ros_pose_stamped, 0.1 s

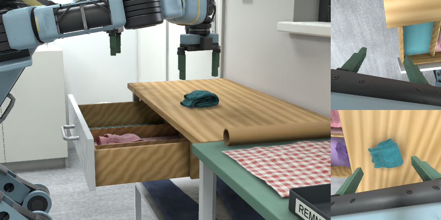R 628 -112 877, 0 0 -100, 96 29 0, 110. L 452 369 905, 0 0 -100, -35 -94 0, 84. Base. Camera 166 -1428 1085, 25 94 -22, 97 -26 0
right_pose: {position: {x: 0.6278, y: -0.1124, z: 0.8772}, orientation: {x: 0.595, y: 0.803, z: -0.001, w: 0.001}}
right_gripper: {position: 0.1100}
left_pose: {position: {x: 0.4520, y: 0.3689, z: 0.9051}, orientation: {x: 0.984, y: -0.178, z: 0.002, w: 0.002}}
left_gripper: {position: 0.0843}
base: {forward: 0.0000, left: 0.0000, turn_left: 0.000}

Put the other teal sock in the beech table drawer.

right_pose: {position: {x: 0.6278, y: -0.1124, z: 0.8752}, orientation: {x: 0.596, y: 0.803, z: 0.000, w: 0.002}}
left_pose: {position: {x: 0.4522, y: 0.3685, z: 0.9050}, orientation: {x: 0.984, y: -0.178, z: 0.002, w: 0.001}}
